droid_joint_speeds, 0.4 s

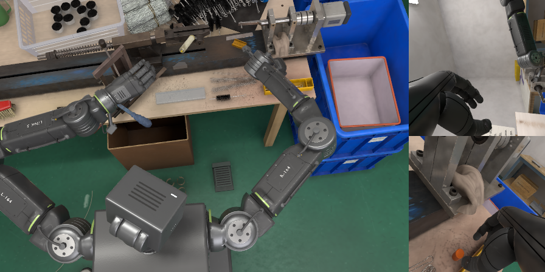R joints 107 51 -118 85 66 -76 109, 627 -398 819, 13 12 -98, 38 -92 -7, 17, tips 13 19 105, 13 60 105, 5 36 62, -8 34 56, -17 33 50. L joints 111 51 -82 130 39 -29 24, 486 -19 1125, 84 -38 -39, 13 84 -53, 26, tips 13 -20 104, 18 -58 105, 4 -59 105, -10 -59 102, -23 -61 92. Torso joints 556. Base. Camera -9 -175 1983, 34 2 -94, -7 -100 -4

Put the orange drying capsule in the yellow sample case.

[-0.16, -0.06, -0.01, -0.07, -0.08, 0.10, 0.07, 0.79, 0.000, 0.000, 0.000, 0.000, 0.000, 0.000, 0.000, 0.000, 0.000, 0.000, 0.000, 0.000, 0.000, 0.000, 0.000, 0.00, 0.00, 0.00, 0.00, 0.00, 0.00, 0.00, 0.69, 0.000, 0.000, 0.000, 0.000, 0.000, 0.000, 0.000, 0.000, 0.000, 0.000, 0.000, 0.000, 0.000, 0.000, 0.000, 0.000, 0.000, 0.000, 0.000]
